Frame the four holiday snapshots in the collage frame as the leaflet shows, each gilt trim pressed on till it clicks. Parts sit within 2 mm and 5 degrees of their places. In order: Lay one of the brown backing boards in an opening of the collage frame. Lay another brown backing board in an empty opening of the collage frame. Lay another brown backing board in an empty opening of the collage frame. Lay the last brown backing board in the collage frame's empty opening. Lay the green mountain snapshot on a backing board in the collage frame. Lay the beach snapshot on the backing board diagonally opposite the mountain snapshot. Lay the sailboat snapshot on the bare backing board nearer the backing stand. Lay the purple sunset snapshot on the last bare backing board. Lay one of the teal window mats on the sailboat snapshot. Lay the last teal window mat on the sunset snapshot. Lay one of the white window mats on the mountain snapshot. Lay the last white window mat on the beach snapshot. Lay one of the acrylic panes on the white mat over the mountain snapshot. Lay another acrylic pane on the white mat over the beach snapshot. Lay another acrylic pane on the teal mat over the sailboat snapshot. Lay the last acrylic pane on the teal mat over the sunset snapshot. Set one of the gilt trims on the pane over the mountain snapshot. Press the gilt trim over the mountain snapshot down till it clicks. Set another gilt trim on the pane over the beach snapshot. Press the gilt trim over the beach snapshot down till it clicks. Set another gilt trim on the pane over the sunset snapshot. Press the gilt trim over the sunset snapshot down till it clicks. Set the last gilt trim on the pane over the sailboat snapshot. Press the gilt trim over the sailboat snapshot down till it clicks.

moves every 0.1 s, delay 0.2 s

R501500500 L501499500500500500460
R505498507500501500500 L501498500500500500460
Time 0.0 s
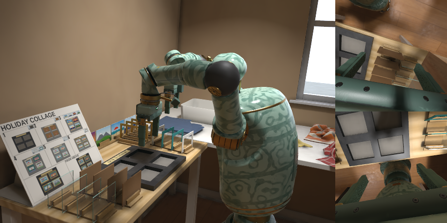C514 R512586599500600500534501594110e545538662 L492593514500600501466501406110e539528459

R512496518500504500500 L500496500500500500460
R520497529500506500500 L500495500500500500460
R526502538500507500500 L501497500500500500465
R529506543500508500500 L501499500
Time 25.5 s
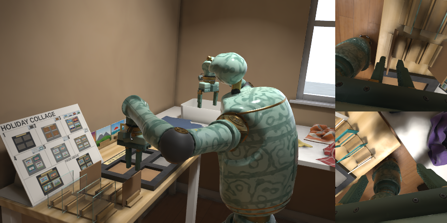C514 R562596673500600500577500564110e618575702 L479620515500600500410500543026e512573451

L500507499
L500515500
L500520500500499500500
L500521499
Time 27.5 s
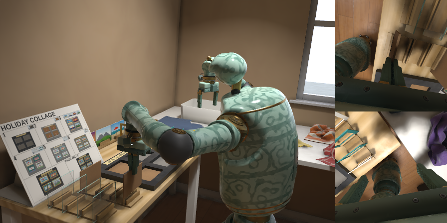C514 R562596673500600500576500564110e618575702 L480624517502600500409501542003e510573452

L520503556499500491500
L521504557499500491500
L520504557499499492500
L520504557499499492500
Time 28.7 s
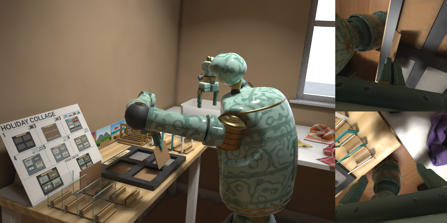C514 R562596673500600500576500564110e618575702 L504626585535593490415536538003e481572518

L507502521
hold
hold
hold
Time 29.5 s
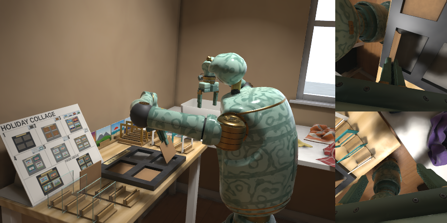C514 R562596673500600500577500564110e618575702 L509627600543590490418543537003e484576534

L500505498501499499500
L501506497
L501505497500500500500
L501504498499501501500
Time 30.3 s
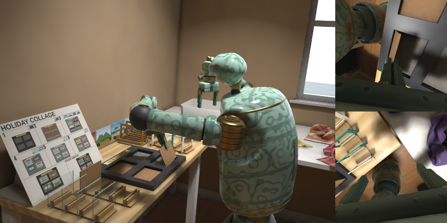C514 R562596673500600500577500564110e618575702 L509631599542590488418543538003e484578533

L502502501
hold
hold
L500500500
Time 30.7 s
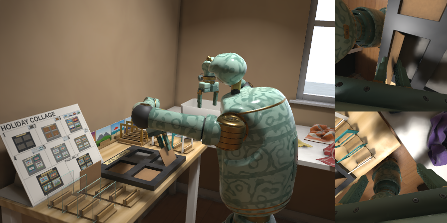C514 R562596673500600500576500564110e618575702 L510634600540590483418544538026e485578538

L495503502501500503500
L490506505503500505500
L485508507503500506500
L483510507503500505500
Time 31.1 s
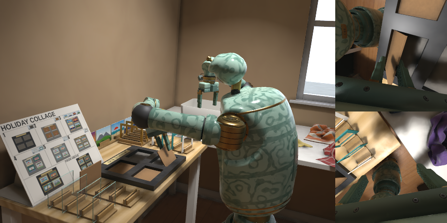C514 R562596673500600500576500564110e618575702 L509635601538591484417541538026e485578538

L487512506503500505500
L493513504503500505500
L496513503502500506500
L496512502502500506500
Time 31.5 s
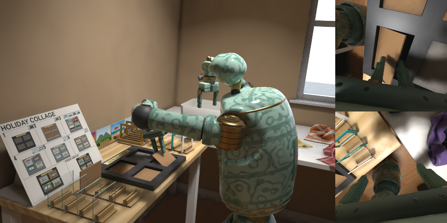C514 R562596673500600500576500564110e618575702 L503639604531594488414533539026e485578539

L491508504503500506500
L487503505503500506500
L490499504502500504500
hold
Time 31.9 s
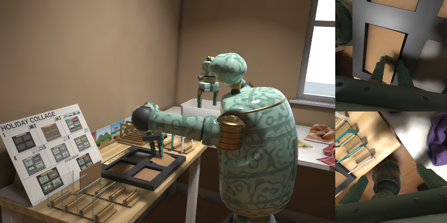C514 R562596673500600500577500564110e618575702 L500644605523597491412525540026e485580539

hold
hold
L494492489500501501500
L486484477501502502500
L478481465502503503500
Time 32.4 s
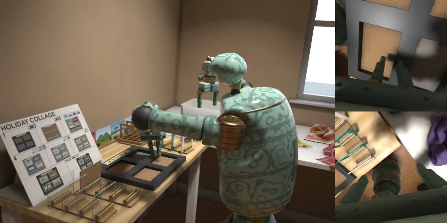C514 R562596673500600500577500564110e618575702 L498644606521598492411522541026e485580539

L475483458502504503500
L473483455501504504500
L473483454501504504500
L473483454501504503500
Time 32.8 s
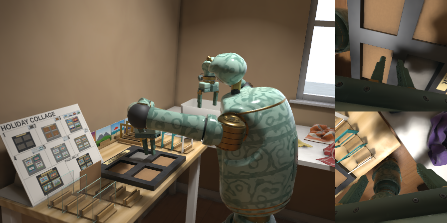C514 R562596673500600500576500564110e618575702 L490637593516598494412517545026e482574525

L472484454501504503500
L472484454501504504500
L472483454501504504500
L472483454501504504500
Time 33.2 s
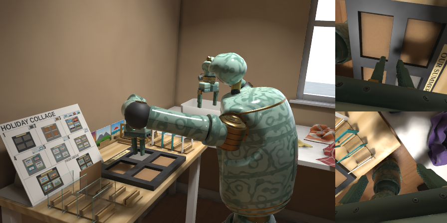C514 R562596673500600500577500564110e618575702 L479630574511599496414512550026e482568506

L473483454501504504500
L473483454501504504500
L473484455501504504500e515491469
L477486462501503503500
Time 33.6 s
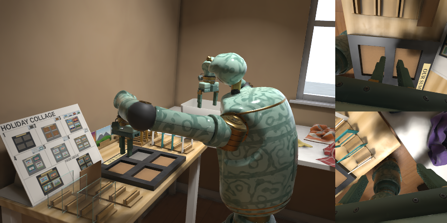C514 R562596673500600500577500564110e618575702 L467624556505600498417505555026e487564488

L482489471500502502500
L490494483
hold
hold
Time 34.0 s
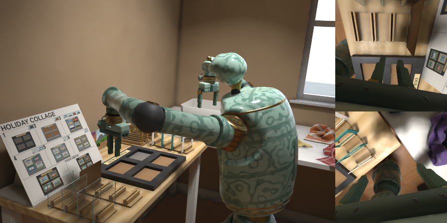C514 R562596673500600500577500564110e618575702 L458618540501600501419500559026e492562477

L500499500500500501500
hold
hold
L501500500
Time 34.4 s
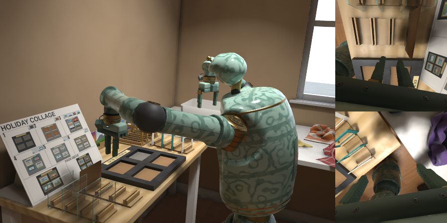C514 R562596673500600500577500564110e618575702 L456618539500600500420500559026e493562476

B502499502
B506497506
B510494510
B513491513
B517490517
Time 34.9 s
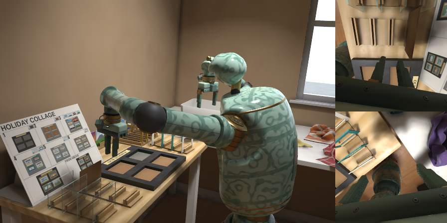C514 R560596674500600500576500565110e616575703 L456617538500600500419500559026e493562476

B520488520
B522487522
B524486524
B525485525
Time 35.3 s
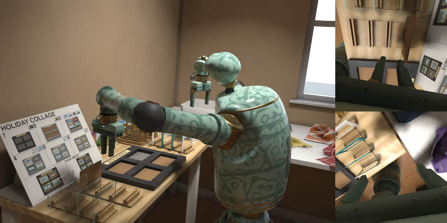C514 R550596677500600500573500568110e605575710 L452618537500600500416500555026e492562477

B525485525
B525485524
B524486523
B521487521
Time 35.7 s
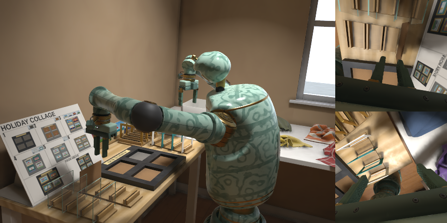C514 R534596682500600500568500573110e586575718 L446618536500600500413500549026e490562478

B518489519
B516491516
B512493512
B508495508
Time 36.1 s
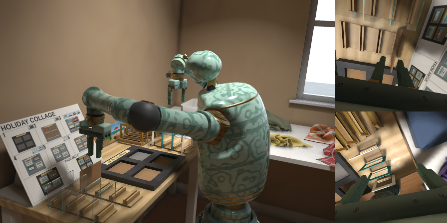C514 R520596686500600500563500578110e570575725 L441618534500600500410500543026e489562479

hold
hold
hold
hold
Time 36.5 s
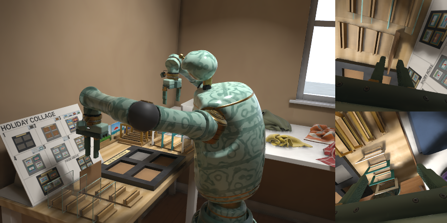C514 R514596687500600500561500579110e563575727 L439618533500600500409500541026e488562479

hold
L499510502
L497520503501501499500
L497525503
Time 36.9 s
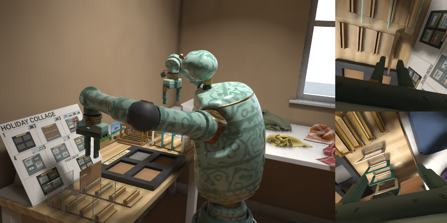C514 R514596686500600500561500579110e563575727 L439618533500600500409500541026e488562479

L498524503
L500522502
L501519500
L501512499
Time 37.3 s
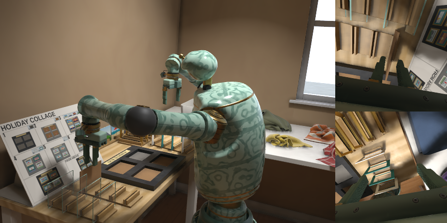C514 R514596686500600500561500579110e563575727 L438627534501600501409501542026e486566480

hold
hold
L501499500500500500474
hold
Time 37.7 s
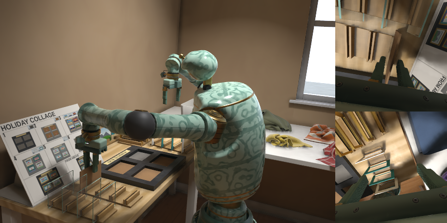C514 R514596686500600500561500579110e563575727 L438633534501600501409500542026e486569480

hold
hold
L500497500
L500484500
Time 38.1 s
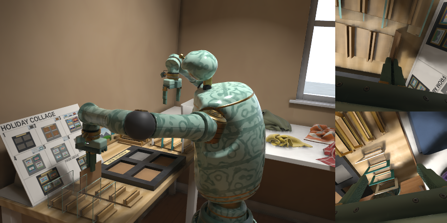C514 R514596686500600500561500579110e563575727 L438632534501600501409500542003e486569480

L501471503
L508471517500500499500
L516479533499500497500
L522490545498500495500
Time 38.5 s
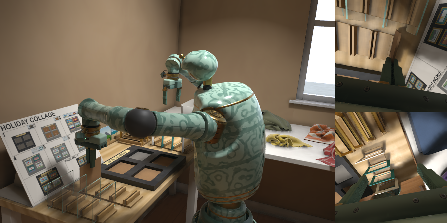C514 R514596686500600500561500579110e563575727 L438627534501600501409500542003e486567480

L525498551498500494500
L527504552499500493500e480498535
L528504552499499492500e481499538
L527504552499499491500
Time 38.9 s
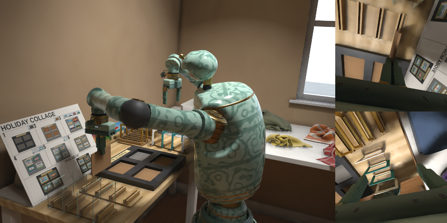C514 R514596686500600500561500579110e563575727 L446621551507600498409507542003e480563490

L527505553498500491500
L527505553498500491500
L528505553498499492500
L528504553499499492500
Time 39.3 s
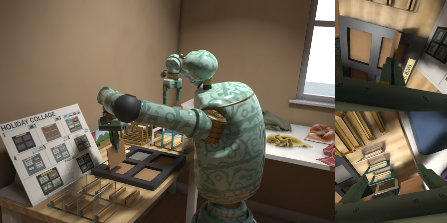C514 R514596686500600500561500579110e563575727 L458623573519598495411519541003e472563508

L527505552499499492500
L527504552499499491500
L526504551499499492500
L523504544499500493500
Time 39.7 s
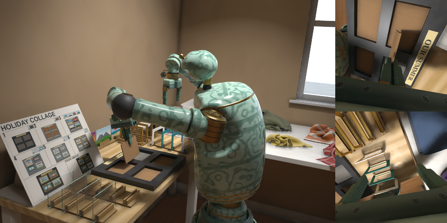C514 R514596686500600500561500579110e563575727 L469625594531595492413532539003e468567529

L518503534499500495500
L510501519500499497500
L503500507
hold
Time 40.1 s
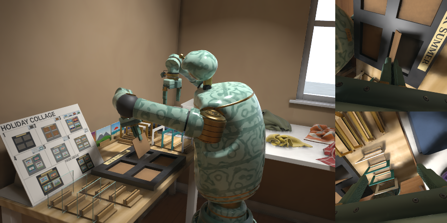C514 R514596687500600500561500579110e563575727 L479627613541591489417542538003e470571548

hold
hold
hold
hold
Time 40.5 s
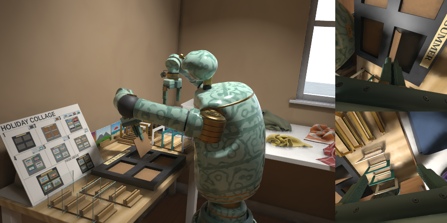C514 R514596686500600500561500579110e563575727 L480627615542590490417542537003e470572549

L499499499
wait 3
L503501498500500499500
L505502497
L504502498
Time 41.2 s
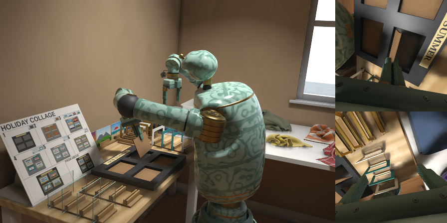C514 R514596686500600500561500579110e563575727 L479627614542590490417542537003e470572549

L502503499
L501505498500500499500
L501506497
L501505497500500500500
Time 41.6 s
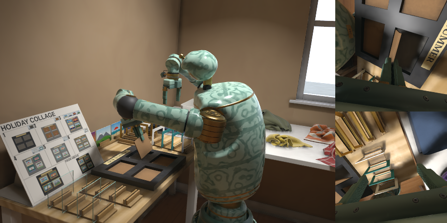C514 R514596686500600500561500579110e563575727 L480628614542590490418543537003e470573548

L501504497499501501500
L503506499497502502500
L504509501496502502500
L504508501495502502500
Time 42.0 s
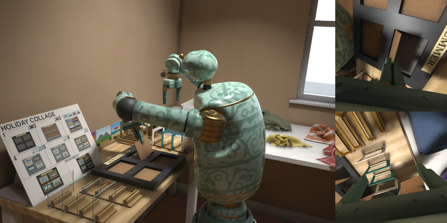C514 R514596686500600500561500579110e563575727 L481630613543590490418543537003e469574547

L503505501496502502523
hold
L501500500
hold
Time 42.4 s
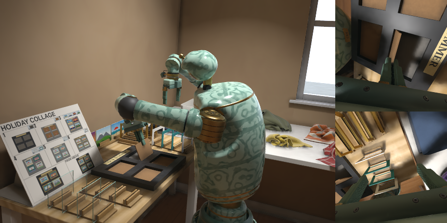C514 R514596687500600500561500579110e563575727 L482634613540590483418543537014e471574552

L500500501
L495503502501500503500
L489506504502500505500
L485508506503500506500
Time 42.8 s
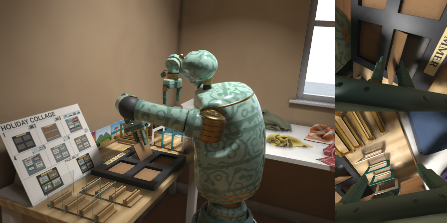C514 R514596686500600500561500579110e563575727 L482634614539590483418543537026e471574552

L484510507503500505500
L487512506502500505500
L492513504502500505500
L496514503503500506500
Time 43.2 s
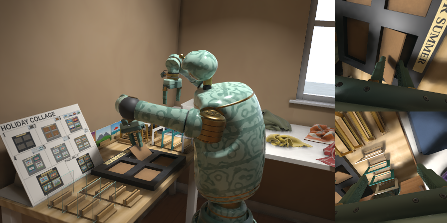C514 R514596686500600500561500579110e563575727 L476638616532594486415535539026e471575553

L496513502503500506500
L491507503503500506500
L487502505503500506500
L490499504
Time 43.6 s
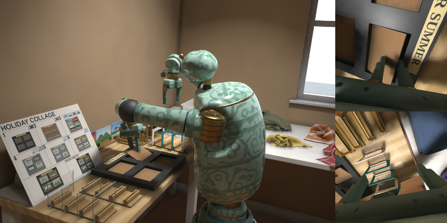C514 R514596686500600500561500579110e563575727 L473644617525596489412527540026e471578553

L497499502
L500499500500500501500
hold
hold
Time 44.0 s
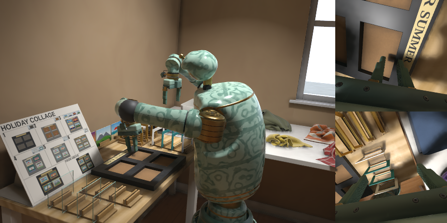C514 R514596686500600500561500579110e563575727 L470644619521597491411522540026e471577554

R488500495500506500460 L503490487
R474501490500512500460 L506481472501500501500
R461505484500518501460 L507477457501500502500
R454511481500521501460 L509478450501500502500
